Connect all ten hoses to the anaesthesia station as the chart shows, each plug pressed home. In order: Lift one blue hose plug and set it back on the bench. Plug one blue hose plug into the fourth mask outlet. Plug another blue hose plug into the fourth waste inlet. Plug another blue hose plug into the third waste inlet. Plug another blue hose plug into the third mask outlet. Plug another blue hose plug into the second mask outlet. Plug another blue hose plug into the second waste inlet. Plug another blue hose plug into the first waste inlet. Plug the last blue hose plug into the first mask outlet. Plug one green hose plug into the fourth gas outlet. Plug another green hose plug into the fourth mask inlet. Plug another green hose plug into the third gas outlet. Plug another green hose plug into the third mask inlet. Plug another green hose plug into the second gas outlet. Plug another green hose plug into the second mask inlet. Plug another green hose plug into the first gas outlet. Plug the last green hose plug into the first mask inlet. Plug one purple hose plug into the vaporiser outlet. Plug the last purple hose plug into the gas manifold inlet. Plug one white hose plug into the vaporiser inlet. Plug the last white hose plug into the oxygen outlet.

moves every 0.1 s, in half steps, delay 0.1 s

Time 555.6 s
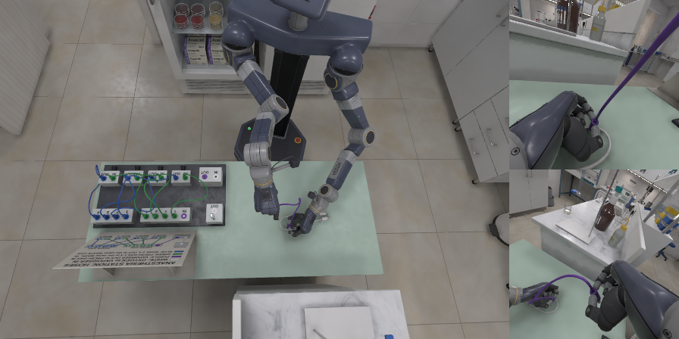C569 R522725300521598502509500400003t518533607i518558608m506545563r490543555l478542550e521713390 L545801295421561491496510599003t518467607i518443609m507455563r490458556l478459551e625762391

Le466532517
Le464530517
Le463528515
L497496504e466524513
R480498501500504496500 L495476503e482510505
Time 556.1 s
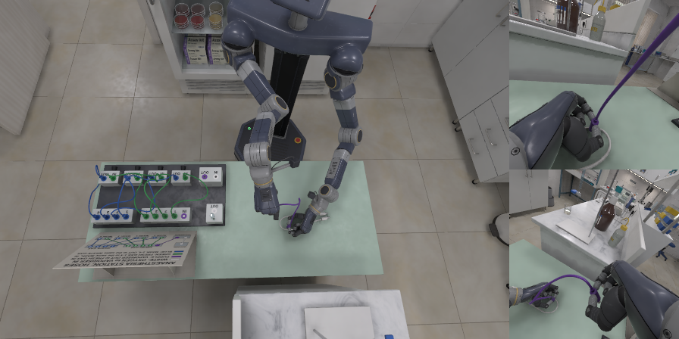C569 R522725300521598502509500400003t518533607i518558608m506545563r490543555l478542550e521713390 L545801295421561491496510599003t519467607i518443609m507455563r490457556l478459551e616771397

R456498498501508488500 L491452500
R434498494500514482500 L473432496502496499500
R418498490501518479500 L452422493504490498500
R410498490500520478500 L436418493503488496500
R409496493500520478500 L433420492503488496500
